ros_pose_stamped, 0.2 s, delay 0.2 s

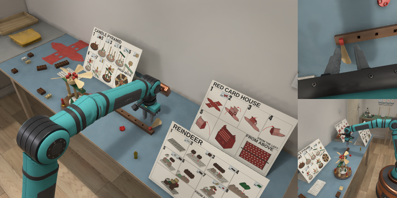R 782 -162 93, 0 1 -100, 24 97 1, 30. Base. Camera -66 -524 1081, 68 29 -68, 40 -91 1
pose: {position: {x: 0.7820, y: -0.1619, z: 0.0934}, orientation: {x: 0.120, y: 0.993, z: 0.006, w: 0.002}}
gripper: {position: 0.0296}
base: {forward: 0.0000, left: 0.0000, turn_left: 0.000}

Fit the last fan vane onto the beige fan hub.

pose: {position: {x: 0.7818, y: -0.1808, z: 0.0641}, orientation: {x: 0.147, y: 0.989, z: 0.002, w: 0.002}}
